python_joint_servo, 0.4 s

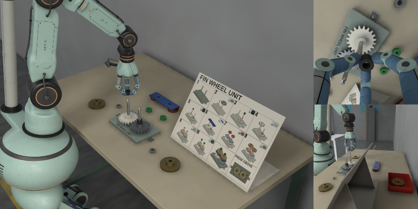R joints 16 -4 129 4 48 -19, 303 -82 1009, 0 1 -100, 100 1 0, 19, tips 0 -17 147, 16 9 146, -14 8 146. Torso joints 254. Base. Camera -530 -1317 1883, 53 66 -54, 78 -62 1
arm.servo_j([0.272, -0.073, 2.243, 0.072, 0.829, -0.324])
arm.gripper.move(0.019)
arm.move_thumb(0.000, -0.017, 0.147)
arm.move_index(0.016, 0.009, 0.146)
arm.move_middle(-0.014, 0.008, 0.146)
torso.move(0.254)
base.move(0.000, 0.000, 0.000)

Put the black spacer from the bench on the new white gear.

arm.servo_j([0.307, -0.075, 2.260, 0.067, 0.820, -0.356])
arm.gripper.move(0.004)
arm.move_thumb(0.000, -0.009, 0.143)
arm.move_index(0.005, 0.002, 0.140)
arm.move_middle(-0.005, 0.003, 0.142)
